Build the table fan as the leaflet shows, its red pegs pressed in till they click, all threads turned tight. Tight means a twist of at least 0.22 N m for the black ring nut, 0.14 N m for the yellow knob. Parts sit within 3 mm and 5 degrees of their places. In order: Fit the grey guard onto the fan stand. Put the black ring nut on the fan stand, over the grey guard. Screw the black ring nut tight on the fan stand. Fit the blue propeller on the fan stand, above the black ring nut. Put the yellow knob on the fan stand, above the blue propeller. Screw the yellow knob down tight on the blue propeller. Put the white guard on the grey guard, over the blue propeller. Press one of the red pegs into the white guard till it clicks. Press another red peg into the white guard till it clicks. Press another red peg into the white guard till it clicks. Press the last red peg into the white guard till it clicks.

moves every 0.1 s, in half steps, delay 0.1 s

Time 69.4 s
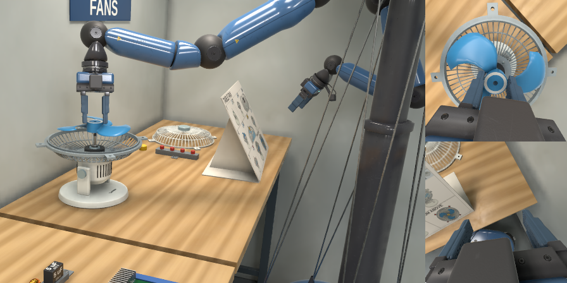C516 R590590719452583529551500586094e685559661 L425580553507597476404500471042e497529588

L501512502
L500506500
hold
hold
L501512502
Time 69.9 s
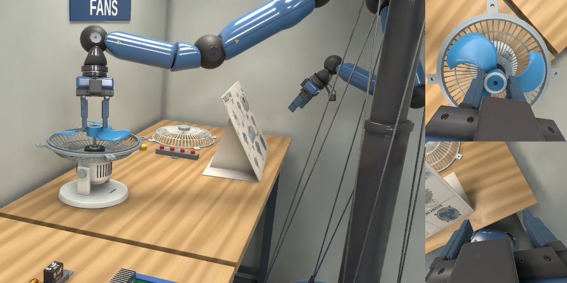C516 R590590719452583529551500586094e685559661 L425582553507597476404500471042e498529588

L501528502
L500534500
L500530500
L500516500
hold
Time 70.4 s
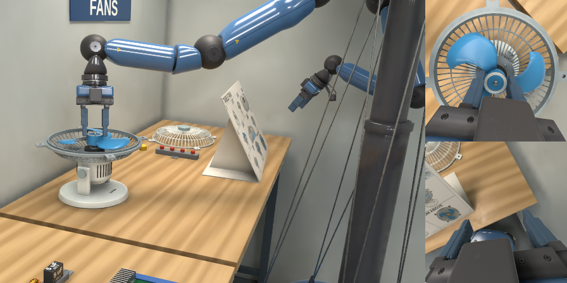C516 R590590719452583529551500586094e685559661 L425589553507597475404500471042e498529588

hold
hold
L500502500500500500516
hold
hold
hold
